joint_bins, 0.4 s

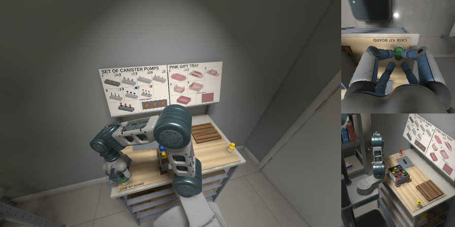R joints -9 -57 5 116 0 58 20, 354 322 105, 0 0 -100, 70 72 0, 30, tips 0 -25 157, 25 0 158, 0 24 157, -25 0 158. Torso joints 577. Base. Camera 25 144 704, 78 -18 -60, -22 -97 0

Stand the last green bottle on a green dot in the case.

128 128 132 132 128 120 128 48 128 128 128 128 128 128 128 128 128 128 128 128 128 128 128 128
